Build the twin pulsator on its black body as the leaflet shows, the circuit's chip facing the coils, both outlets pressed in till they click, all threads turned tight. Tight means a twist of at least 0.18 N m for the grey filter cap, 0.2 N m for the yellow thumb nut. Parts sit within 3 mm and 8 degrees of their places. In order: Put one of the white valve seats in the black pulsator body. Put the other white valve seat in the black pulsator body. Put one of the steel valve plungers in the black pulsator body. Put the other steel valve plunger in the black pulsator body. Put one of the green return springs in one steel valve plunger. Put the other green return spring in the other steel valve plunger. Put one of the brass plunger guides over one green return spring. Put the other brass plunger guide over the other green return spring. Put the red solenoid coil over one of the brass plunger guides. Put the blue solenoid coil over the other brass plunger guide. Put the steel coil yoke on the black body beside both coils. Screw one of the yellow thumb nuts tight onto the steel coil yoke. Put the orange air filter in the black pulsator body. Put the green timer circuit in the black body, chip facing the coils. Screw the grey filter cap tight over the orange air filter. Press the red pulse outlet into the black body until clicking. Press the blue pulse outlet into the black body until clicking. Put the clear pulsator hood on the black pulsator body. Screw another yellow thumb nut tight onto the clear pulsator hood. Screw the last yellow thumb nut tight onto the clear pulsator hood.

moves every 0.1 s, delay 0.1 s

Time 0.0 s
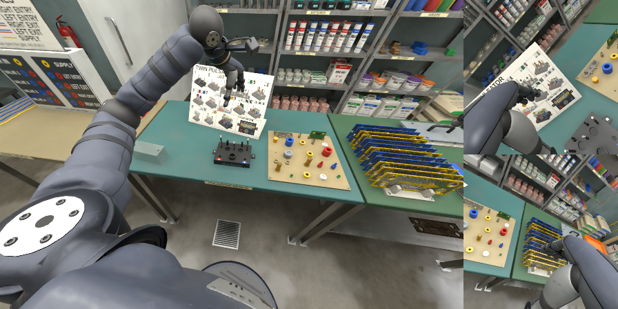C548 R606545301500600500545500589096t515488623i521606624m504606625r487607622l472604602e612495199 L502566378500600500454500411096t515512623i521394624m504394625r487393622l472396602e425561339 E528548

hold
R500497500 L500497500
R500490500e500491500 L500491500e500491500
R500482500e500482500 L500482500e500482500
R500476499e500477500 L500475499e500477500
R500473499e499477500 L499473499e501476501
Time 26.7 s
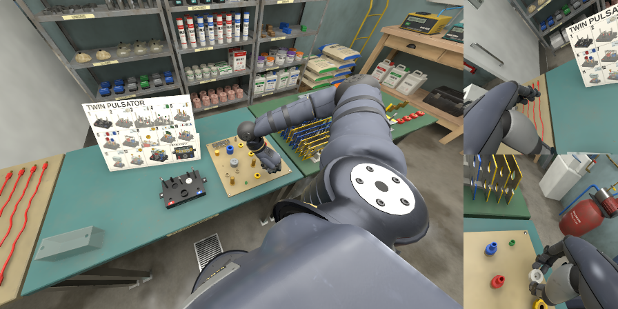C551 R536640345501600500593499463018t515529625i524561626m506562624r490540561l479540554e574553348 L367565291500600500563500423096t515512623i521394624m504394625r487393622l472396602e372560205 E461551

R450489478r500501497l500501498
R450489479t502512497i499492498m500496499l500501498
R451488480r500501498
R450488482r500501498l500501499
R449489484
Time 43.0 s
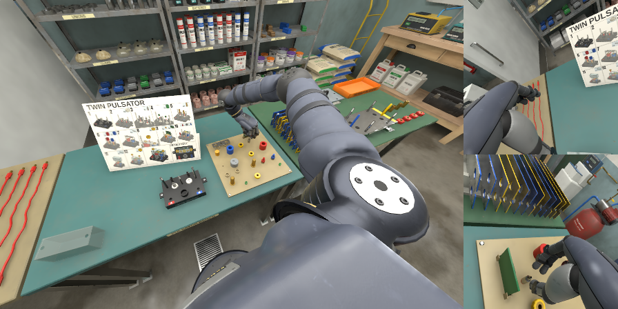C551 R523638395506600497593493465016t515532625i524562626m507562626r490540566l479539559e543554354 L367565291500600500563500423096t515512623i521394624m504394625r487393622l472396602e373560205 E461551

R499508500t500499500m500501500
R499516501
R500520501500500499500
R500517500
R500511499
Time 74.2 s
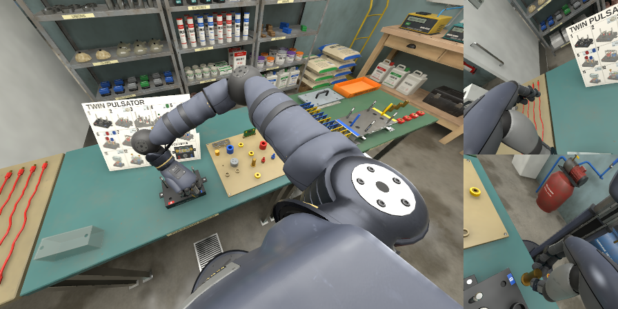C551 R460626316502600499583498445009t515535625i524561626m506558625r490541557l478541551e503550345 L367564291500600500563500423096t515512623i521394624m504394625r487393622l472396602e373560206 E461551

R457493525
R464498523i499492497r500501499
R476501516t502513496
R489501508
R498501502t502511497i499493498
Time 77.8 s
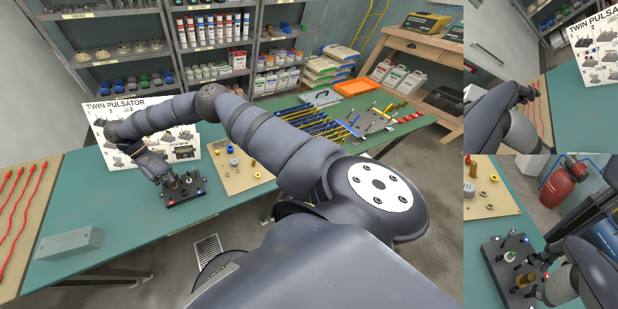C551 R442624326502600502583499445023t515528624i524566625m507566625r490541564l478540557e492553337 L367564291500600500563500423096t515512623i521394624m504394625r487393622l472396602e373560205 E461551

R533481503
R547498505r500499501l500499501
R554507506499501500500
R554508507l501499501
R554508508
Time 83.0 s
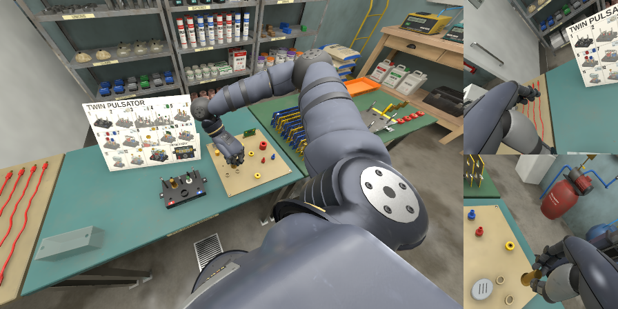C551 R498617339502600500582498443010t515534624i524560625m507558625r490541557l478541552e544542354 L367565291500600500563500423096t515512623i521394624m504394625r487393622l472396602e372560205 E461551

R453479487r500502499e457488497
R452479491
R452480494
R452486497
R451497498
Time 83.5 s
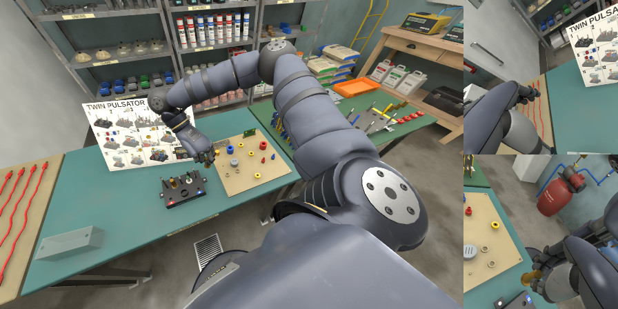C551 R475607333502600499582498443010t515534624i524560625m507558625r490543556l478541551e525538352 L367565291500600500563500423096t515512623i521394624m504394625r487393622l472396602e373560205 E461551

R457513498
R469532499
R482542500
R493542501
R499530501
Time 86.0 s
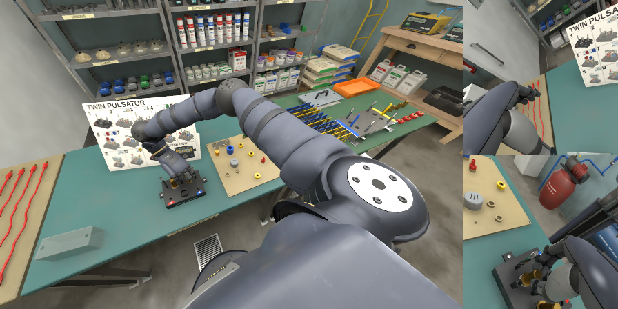C551 R455634332503600500582498443012t515533624i524561625m507559625r490543556l478541551e502556344 L367565291500600500563500423096t515512623i521394624m504394625r487393622l472396602e373560205 E461551

Rt500496500i500504500m500504500
Rt500489500i500511500m500513500r500498504l500500503
Ri500509500l500499503
Rr500498507l501498506
R500500500r500500504l500499504
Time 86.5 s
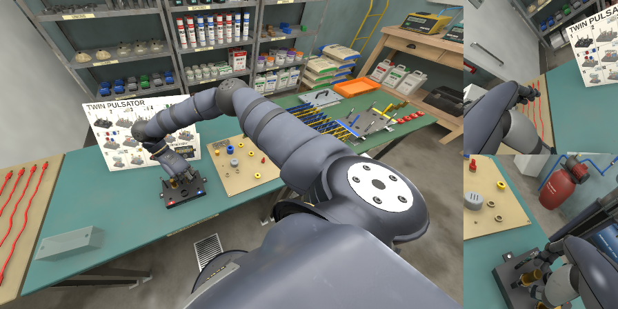C551 R455634332503600500582498443034t515522624i524572625m507571625r490541559l478541553e502556344 L367565291500600500563500423096t515512623i521394624m504394625r487393622l472396602e373560205 E461551

Rr500500504l500500503
Rl500500502
R500498500r500500502
R502487501r500500502e502489501 Le500500501
R507478504l501500501
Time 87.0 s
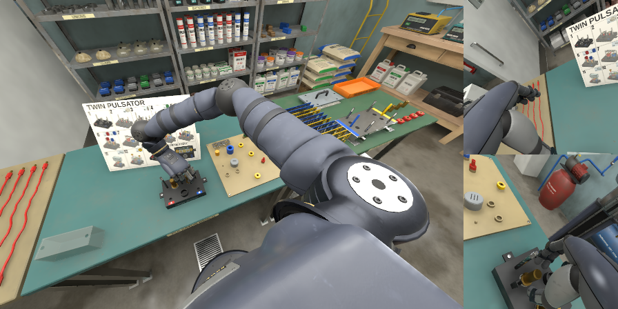C551 R455632332503600500582498443037t515521624i524572625m506573625r490541565l478539558e502554344 L367565291500600500563500423096t515512623i521394624m504394625r487393622l472396602e373560205 E461551

R522483513500499500500r500499501
R537495522500498500500l500500501
R546503528500497500500
R547504529500497500500
R546504528500498500500
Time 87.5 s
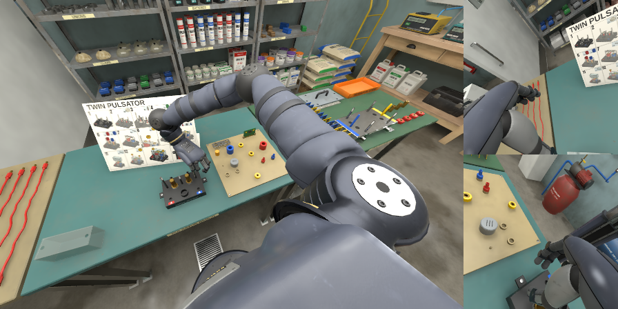C551 R473629344502600501584499446037t515521624i524572625m506573625r490540566l478539559e519549351 L367565291500600500563500423096t515512623i521394624m504394625r487393622l472396602e373560205 E461551

R546504527500498500500
R546504527500498500500
R546504527500498500500e538494503
R546504528500497500500
R545504528500497500500
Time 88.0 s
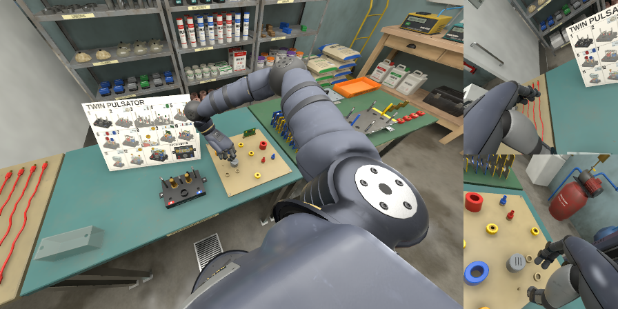C551 R498630359501600500587499450037t515521624i524572625m506573625r490540566l478539559e541546354 L367564291500600500564500423096t515512623i521394624m504394625r487393622l472396602e373560206 E461551

R545504528500498500500
R546505527500498500500
R546504527500498500500
R546504528500497500500e528498495
R546504528
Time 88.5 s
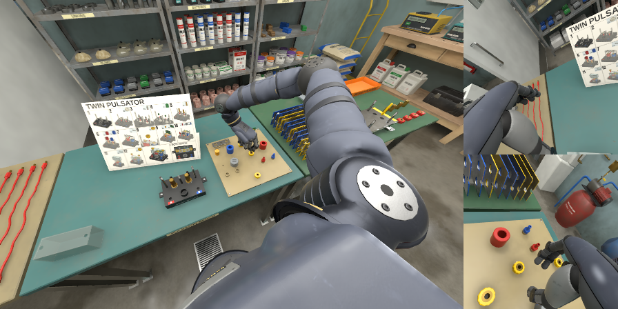C551 R522633374500600500589500454037t515521624i524572625m506573625r490540566l478539559e558547352 L367564291500600500563500423096t515512623i521394624m504394625r487393622l472396602e373560205 E461551

R544504527501498500500
R539508523501498500500
R530509518501498500500
R517507510
hold
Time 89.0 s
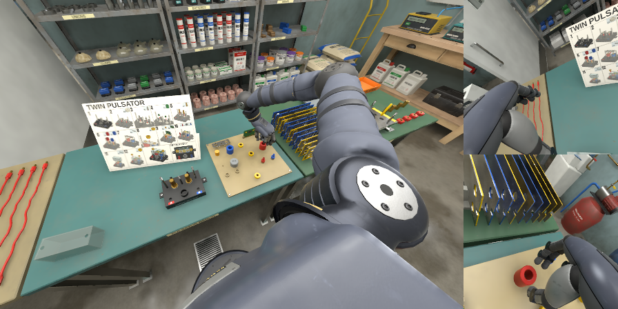C551 R540637385499600500590501457037t515521624i524572625m506573625r490540566l478539559e567549350 L367565291500600500563500423096t515512623i521394624m504394625r487393622l472396602e372560205 E461551

hold
R499499499
hold
hold
R500506501t500497500i500503500m500503500
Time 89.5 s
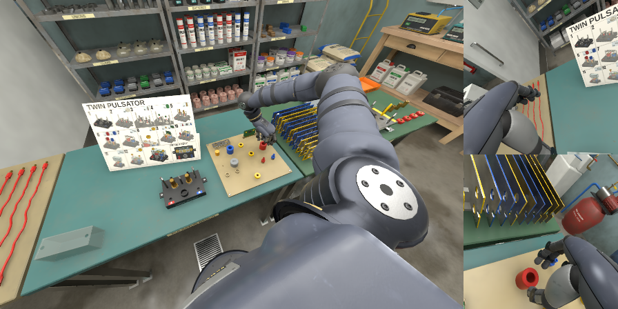C551 R540637385500600501590501457037t515521624i524572625m506573625r490540566l478539559e567549350 L367565291500600500563500423096t515512623i521394624m504394625r487393622l472396602e373560205 E461551

R500511501
R500513500t500498500m500502500e497509502
R499512500e497510501
R500508500e498507500
hold
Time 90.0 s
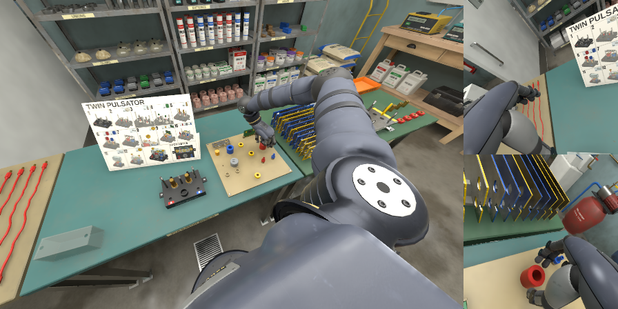C551 R540642385500600501590500457042t515518624i524575625m507576625r490540566l478539559e566552351 L367564291500600500563500423096t515512623i521394624m504394625r487393622l472396602e373560205 E461551

hold
hold
Rt500505500i500496500m500496500
Rt500506500i500495500m500495500
R500500500m500495500
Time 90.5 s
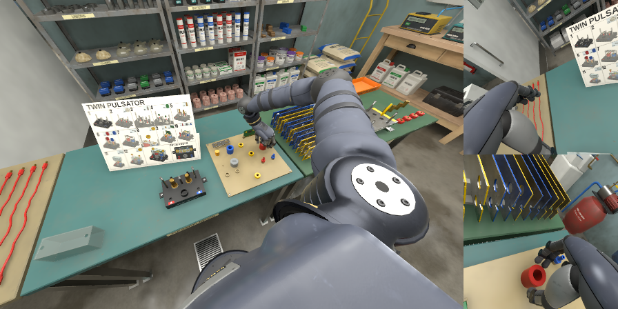C551 R540643385500600501590500457035t515522624i524572625m507572625r490540566l478539559e566553351 L367564291500600500563500423096t515512623i521394624m504394625r487393622l472396602e373560205 E461551

Rt500505500i500495500m500495500
Rt500504500i500495500m500495500
Rt501500500i499500500m500499500
Rt501505499i499499500m500498499
Rt501510498i499497499m500497498r500500497l501500498
R499498499t500512497i499495499m500495498
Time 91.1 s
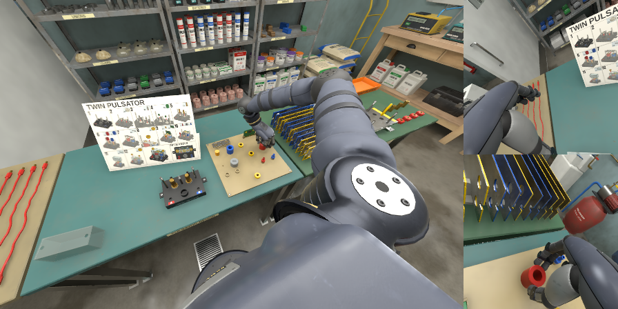C551 R540643385500600501590501457031t515524625i524570626m507569625r490540566l478539559e566553351 L367564291500600500563500423096t515512623i521394624m504394625r487393622l472396602e373560205 E461551

R494489497r500500497l501500497
R487480493t500512497i499493498m500494498r500500497
R473479484l500500498
R461482476t501511498r500500497l500500498
R454484474
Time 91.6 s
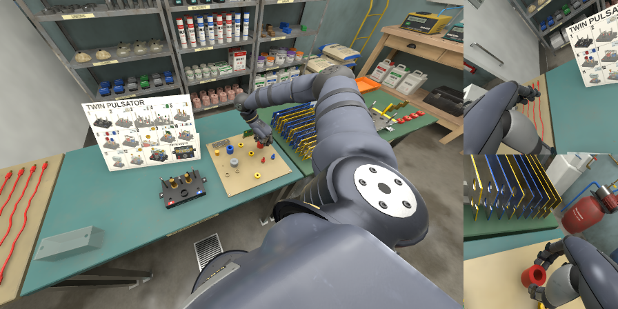C551 R532635380500600501590501457029t515525624i524569625m507569625r491540561l479540556e563550351 L367564291500600500563500423096t515512623i521394624m504394625r487393622l472396602e372560205 E461551

R453485473i500494499r499500497l500501498
R454486473
R455485473t501512497r500501498l500501498e469493505
R454485473
R454485473
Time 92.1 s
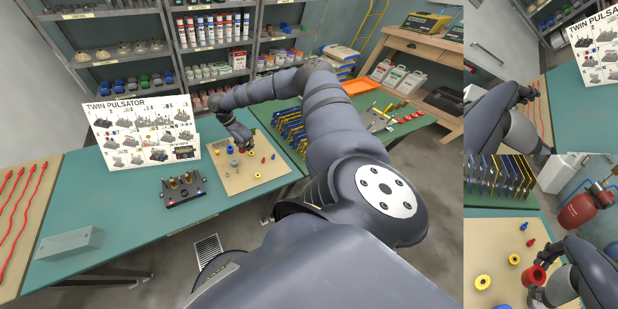C551 R507628365500600501590500457029t515525624i524569625m507569625r490540558l478541553e548547354 L367564291500600500563500423096t515512623i521394624m504394625r487393622l472396602e373560205 E461551

R454485473r500501499l500501498
R454485474
R454485474
R455485473m499494499r499501499e460493495
R455485473
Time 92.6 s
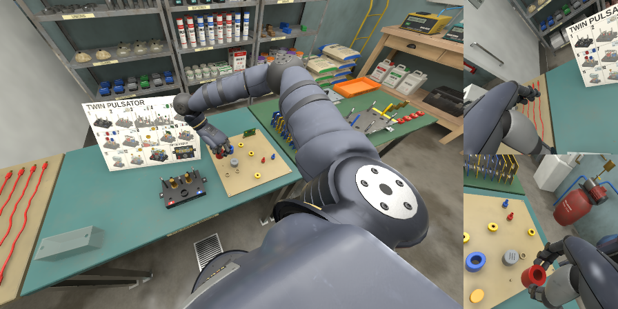C551 R482620351500600501590500457029t515525624i524569625m507569625r490541557l478542551e528545353 L367565291500600500563500423096t515512623i521394624m504394625r487393622l472396602e373560205 E461551

R454485473
R454486473e456489486
R454486473e455486482
R454485474
R456487474
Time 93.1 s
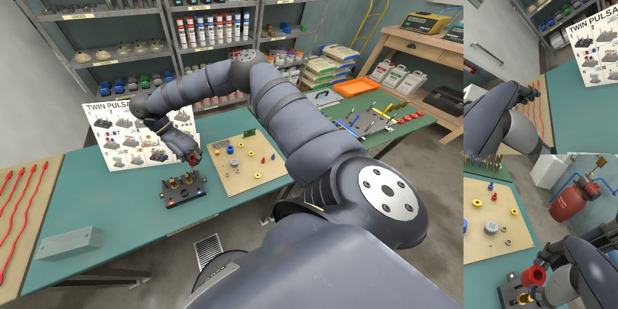C551 R458612336500600501590500457028t515525624i524569625m506569626r490542556l478542551e504540345 L367565291500600500563500423096t515512623i521394624m504394625r487393622l472396602e373560205 E461551

R460501476
R466518480
R480531488
R493534496
R500523501
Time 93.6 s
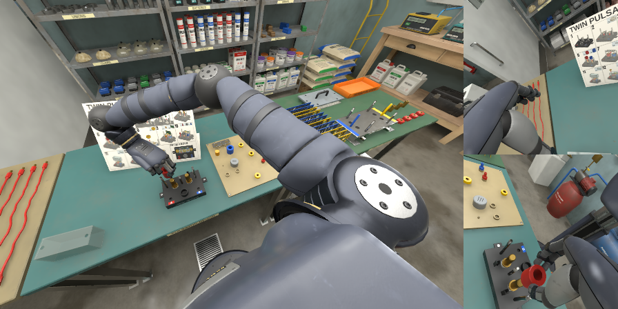C551 R441617326501600501590500457028t515525624i524569625m506569626r490542556l478542551e491547337 L367565291500600500563500423096t515512623i521394624m504394625r487393622l472396602e373560206 E461551

R502508501
hold
hold
R499501499
R499504499
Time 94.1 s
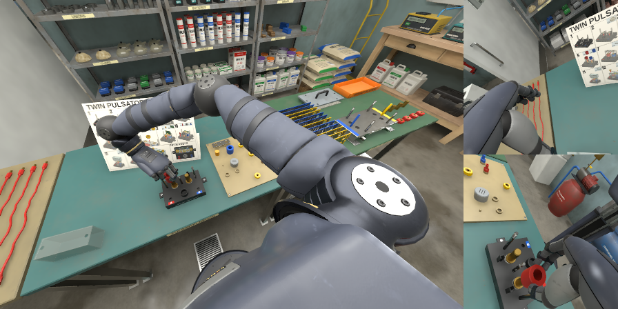C551 R441623326500600501590500457028t515525624i524569625m506569626r490542556l478542551e490550336 L367564291500600500563500423096t515512623i521394624m504394625r487393622l472396602e373560205 E461551

R500506499499500500500
R501507500
R501511500
R500514500
R500515500
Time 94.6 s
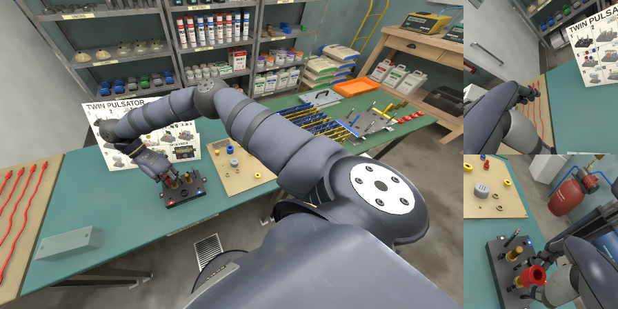C551 R441627326500600500590500457028t515525624i524569625m506569626r490542556l478542551e489553336 L367564291500600500563500423096t515512623i521394624m504394625r487393622l472396602e373560205 E461551

R500515500
R500514500
R501513500
R501508500
R500503500
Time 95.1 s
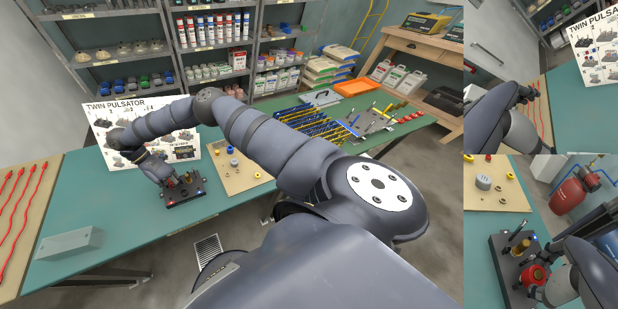C551 R441635326500600500590500457028t515525624i524569625m506569626r490542556l478542551e488557335 L367564291500600500563500423096t515512623i521394624m504394625r487393622l472396602e373560205 E461551

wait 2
Rt500508498i499495499m500495498r500501500
Rt500503500i500498500m500498500
Rt500499500i500501500m500501500r500499500
Rt500498500i500503500m500503500r500499500
Rt500497500i500504500m500504500
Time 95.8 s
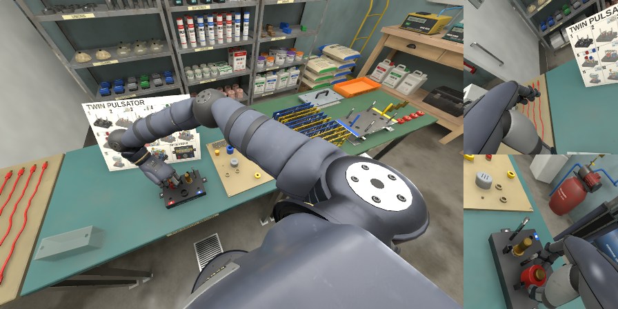C551 R441635326500600500590500457031t515523625i525570625m506569626r490542556l478542551e488558334 L367564291500600500563500423096t515512623i521394624m504394625r487393622l472396602e373560205 E461551

Rt500496500i500504500m500505500
Rt500496500i500503500m500505500r500500503l500499503
Rr500499503
Ri499501500r500499507l501498506
Rl500499503
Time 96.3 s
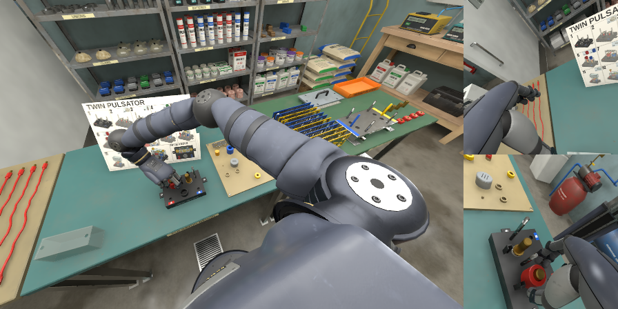C551 R441635326500600500590500457041t515519624i524575625m506576626r490541559l478541553e488558334 L367564291500600500563500423096t515512623i521394624m504394625r487393622l472396602e373560205 E461551

R500498500
R500486500m500499500r500500502l500500502
R501473500r500500502
R506463502r500500502
R513462506l501500502e517473512
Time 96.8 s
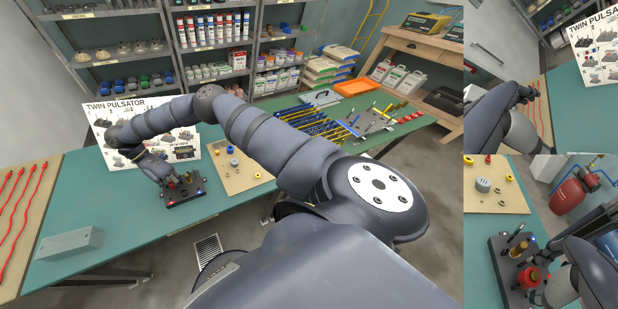C551 R441628326500600500590500457041t515519624i524575625m506575626r490540565l478540558e491552337 L367565291500600500563500423096t515512623i521394624m504394625r487393622l472396602e373560205 E461551

R528479513500501500500e527478518
R541500520500502500500
R548510523
R548511525500502499500
R546511527
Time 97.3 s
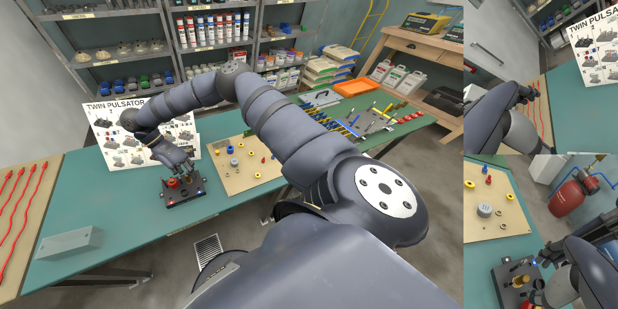C551 R460623335499600500589501455041t515519624i524575625m506575626r490540566l479540559e509546348 L367564291500600500563500423096t515512623i521394624m504394625r487393622l472396602e373560205 E461551

R544512529500502500500
R541511532
R539511536500501499500
R535511540500502499500
R532512543
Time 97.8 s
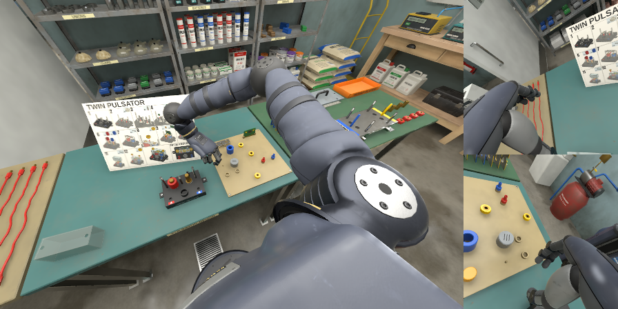C551 R482629353500600500588500452041t515519624i524575625m506575626r490540566l479540559e528548353 L367564291500600500563500423096t515512623i521394624m504394625r487393622l472396602e373560205 E461551

R529511544500502500500e515503502
R527511543
R523512538501501500500
R519514529
R510509516
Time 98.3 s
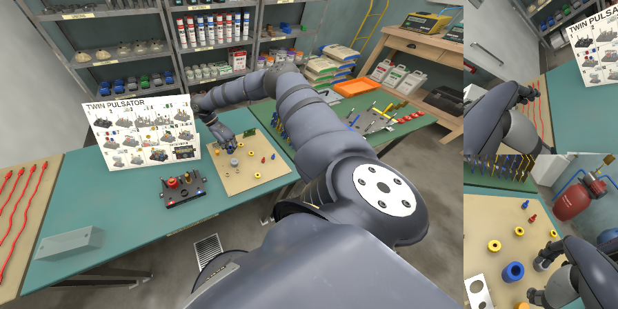C551 R496635375500600500586500449041t515519624i524575625m506575626r490540566l479540559e534551354 L367564291500600500563500423096t515512623i521394624m504394625r487393622l472396602e373560205 E461551

R503503505
hold
hold
R500505501
R500511502
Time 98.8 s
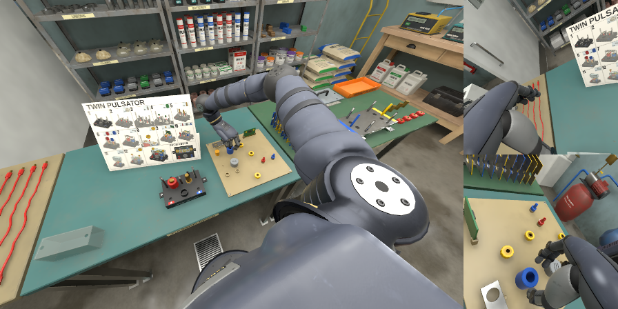C551 R498637377500600500586500450041t515519624i524575625m506575626r490540566l479540559e533552354 L367564291500600500563500423096t515512623i521394624m504394625r487393622l472396602e373560206 E461551

R500514501
R500512500
R500507499
hold
hold
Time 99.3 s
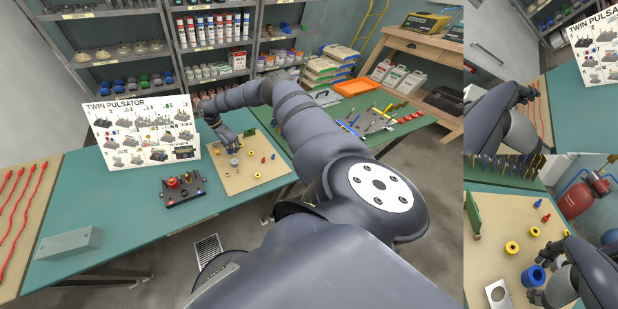C551 R498642378500600500586500450041t515519624i524575625m506575626r490540566l479540559e532555354 L367564291500600500563500423096t515512623i521394624m504394625r487393622l472396602e373560205 E461551

R500500500t500504500i500496500m500495500
Rt500505500i500495500m500494500
Rt500505500i500495500m500494500
Rt500505500i500495500m500494500
Rt500504500i500495500m500494500
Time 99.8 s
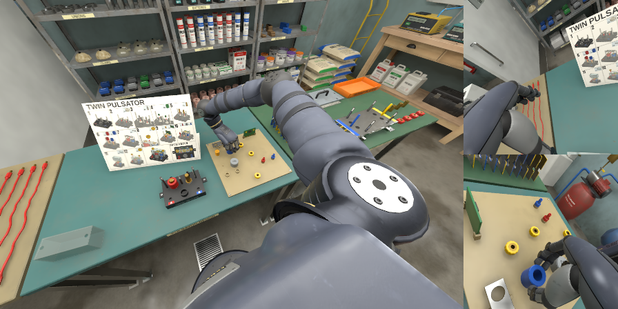C551 R498642378500600500586500450031t515523625i524570626m506568626r490540566l479540559e532555354 L367564291500600500563500423096t515512623i521394624m504394625r487393622l472396602e373560205 E461551

Rt500501499i500499499m500499499
Rt501506498i500498499m500498498r500500499l500500499
Rt501512498i499497499m500496498r500500497l500500497
R499498500t501513497i499495499m500495498
R497486497t501511498r500500497
R493474493i499493499m500494498r500500497l501501498
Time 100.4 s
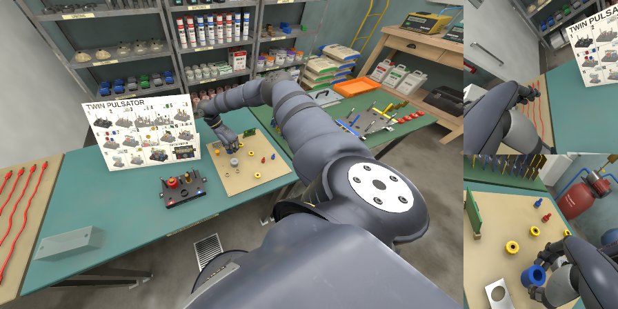C551 R498642378500600500586500450029t515525624i524570625m506568625r490540563l479540557e532555354 L367564291500600500563500423096t515512623i521394624m504394625r487393622l472396602e373560205 E461551

R483470481l501501498
R472471470r500500497l501501498
R467472465l500500498
R466473464r500501497l500500498
R466473464e478486496
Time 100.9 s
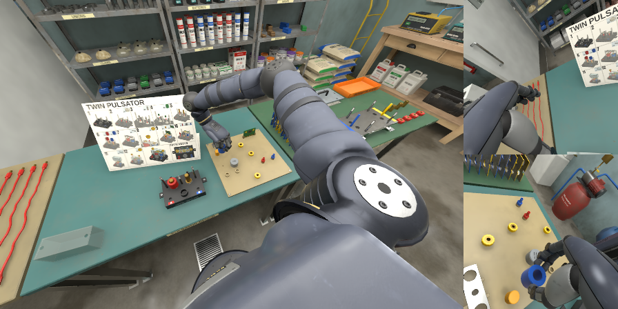C551 R485627365500600501586501450029t515525624i524569626m506568625r490540559l479541553e528546353 L367564291500600500563500423096t515512623i521394624m504394625r487393622l472396602e373560205 E461551

R466473465r500501498l500501498e477484494
R466472465
R466473464
R466474464r499501499
R467479465
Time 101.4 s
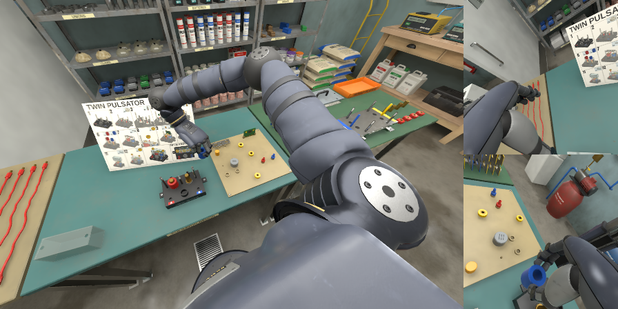C551 R467612345500600501586500450029t515525624i524569626m506568625r490541557l478542551e515540349 L367564291500600500563500423096t515512623i521394624m504394625r487393622l472396602e373560205 E461551

R470498469
R475520474
R486534485
R495536495
R500524500
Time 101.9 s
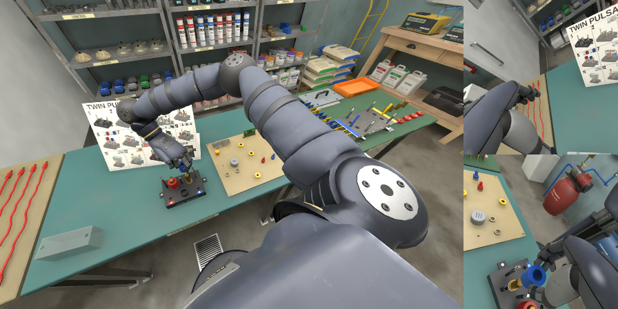C551 R455619332500600500586500450029t515525624i524569626m506568625r490542556l478542551e504546345 L367565291500600500563500423096t515512623i521394624m504394625r487393622l472396602e373560206 E461551

R501508501500501501500
Rt500511497r500501499
hold
R500500499
R500502499502500499500
